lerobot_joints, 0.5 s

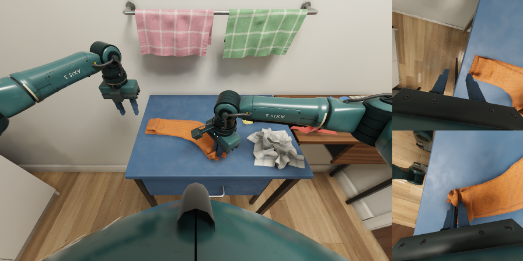R joints 77 28 -94 100 -104 81 -51, 433 -78 193, 1 1 -100, 83 56 2, 5. L joints 80 37 -81 70 -98 90 -147, 569 249 261, 0 -1 -100, 0 -100 1, 40. Torso joints 364. Base. Head 0 48. Camera 108 0 666, 67 0 -74, 0 -100 0
{"right_j1.pos": 76.6, "right_j2.pos": 28.3, "right_j3.pos": -94.1, "right_j4.pos": 99.8, "right_j5.pos": -104.1, "right_j6.pos": 80.8, "right_j7.pos": -51.2, "right_grip.pos": 5, "left_j1.pos": 80.0, "left_j2.pos": 36.6, "left_j3.pos": -81.2, "left_j4.pos": 70.3, "left_j5.pos": -98.0, "left_j6.pos": 89.7, "left_j7.pos": -146.9, "left_grip.pos": 37, "t1.pos": 364.4, "forward.pos": 0.0, "left.pos": 0.0, "turn_left.pos": 0.0, "pan.pos": -0.1, "tilt.pos": 48.0}

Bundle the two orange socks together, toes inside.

{"right_j1.pos": 80.3, "right_j2.pos": 25.5, "right_j3.pos": -91.4, "right_j4.pos": 96.2, "right_j5.pos": -99.1, "right_j6.pos": 85.2, "right_j7.pos": -53.1, "right_grip.pos": 0, "left_j1.pos": 80.0, "left_j2.pos": 36.6, "left_j3.pos": -81.2, "left_j4.pos": 70.3, "left_j5.pos": -98.0, "left_j6.pos": 89.7, "left_j7.pos": -146.9, "left_grip.pos": 37, "t1.pos": 364.5, "forward.pos": -0.2, "left.pos": -0.2, "turn_left.pos": 0.0, "pan.pos": -0.1, "tilt.pos": 48.0}
